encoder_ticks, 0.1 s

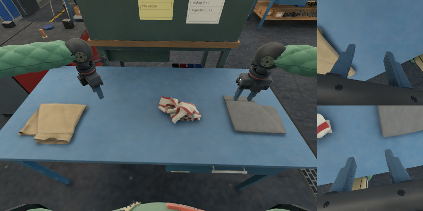R joints 101 73 -111 127 86 -80 56, 586 -377 1034, -1 0 -100, -4 -100 0, 50. L joints 87 63 -95 125 84 -84 15, 620 282 1031, 0 -1 -100, -73 -68 1, 50. Torso joints 767. Base. Head 0 50. Camera 138 1 1521, 64 0 -77, 0 -100 0
3193,2884,787,3495,3027,1143,2685,50,3033,2761,968,3469,3005,1091,2222,50,767,0,0,2048,2049,2617

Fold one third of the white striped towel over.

3192,2879,788,3496,3027,1143,2678,50,3032,2750,969,3463,3006,1091,2210,50,766,0,0,2048,2049,2617
